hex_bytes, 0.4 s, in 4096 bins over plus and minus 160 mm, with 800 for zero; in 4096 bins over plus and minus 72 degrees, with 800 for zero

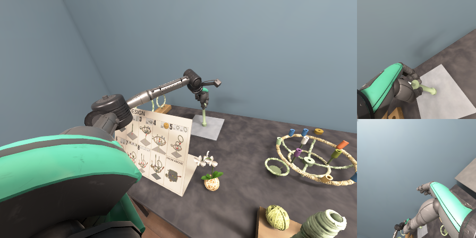R 432 -12 0, -58 -4 81, 81 5 58, 96, tips 15 -12 123, 21 106 124, 4 106 125, -13 107 122, -28 104 102. L 87 372 621, -1 100 0, -43 -1 -90, 7, tips 17 -34 123, 23 -55 124, 6 -58 125, -10 -40 60, -21 -40 55. Base. Head 48 28. Camera 523, -9 57 82, 99 15 0

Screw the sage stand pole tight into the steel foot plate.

8008008008008008000008008008008008008008008008008008008008008008007F980F7FE7FF7FAC6DFFF7ED7FC8018008008008008008008017F47EF7FB7F17E8800800800800800
